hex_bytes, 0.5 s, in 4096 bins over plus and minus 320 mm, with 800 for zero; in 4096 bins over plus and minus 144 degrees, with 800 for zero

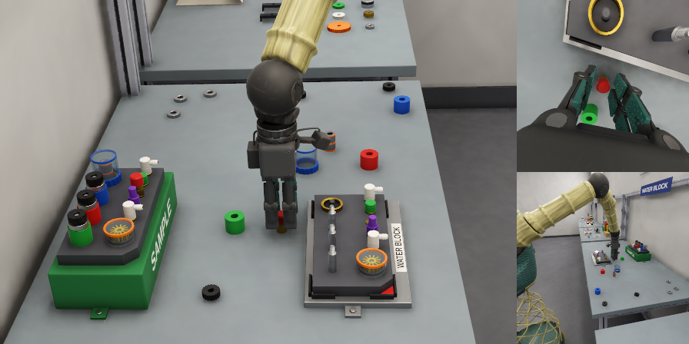R -4 785 1157, 1 100 0, -7 0 -100, 32. Camera 1684, -3 52 85, 100 5 0

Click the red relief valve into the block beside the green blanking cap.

80180081D8018027FAEDE
